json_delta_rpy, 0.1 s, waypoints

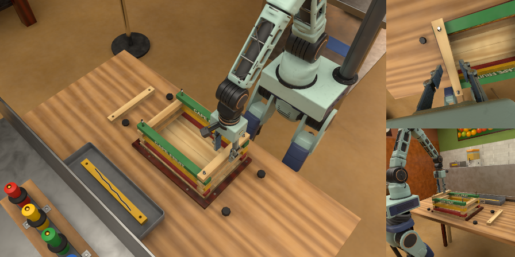R 429 1 175, 0 0 -100, -1 -100 0, 52. Base. Camera 939 347 1154, -42 -40 -81, -68 73 -1

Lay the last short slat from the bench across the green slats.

{"arm": {"position": {"x": 0.8, "y": -19.8, "z": 22.0}, "rotation": {"roll": 0.0, "pitch": 0.0, "yaw": -0.1}}, "base": {"forward": -0.5, "left": 0.0, "turn_left": 0.0}}
